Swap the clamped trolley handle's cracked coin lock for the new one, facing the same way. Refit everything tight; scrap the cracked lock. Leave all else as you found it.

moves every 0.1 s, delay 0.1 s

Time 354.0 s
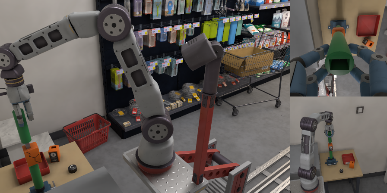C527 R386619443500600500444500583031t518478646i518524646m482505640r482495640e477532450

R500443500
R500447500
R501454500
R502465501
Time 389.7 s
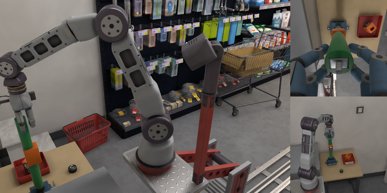C527 R386629443499600500444499583035t519475647i518526648m482507641r482494641e475533450

Rt500498500i500502500m500502500r500498500
Rt500493500i500505499m500511502r500489502
Rt500489500i500509499m500520504r500480504
Rt500490501i500509500m500522505r500477505
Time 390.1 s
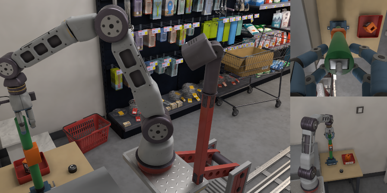C527 R386630443499600500444500583043t519471646i518530647m482513642r482488642e475533450

R501500500t500495500i500505500m500517503r500482503
R506500504t499500500i500501500m500510502
R514500509t500501500i500499500m500505501r500495501
R523500516t500501500
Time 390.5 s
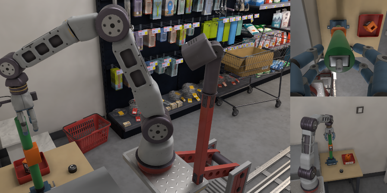C527 R388630444499600500444500583056t518464647i518536647m482533646r482467646e476533450

R530501521500499500500m500502500
R533506524500495500500
R533513526500489500500
R529524528500482499500
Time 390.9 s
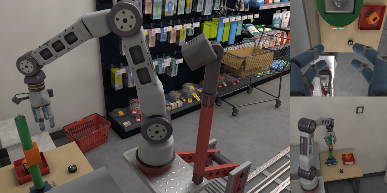C527 R401632454499600500439499580054t519465647i518535647m482535647r482465647e486529453

R524534529501476499500t500501500i500499500m500499500r500502500
R517544528501472500500r500501500
R511551526500471500500t500509499i500488498m500488498r500512498
R506556524500471500500t500501500i500499500m500499500r500501500
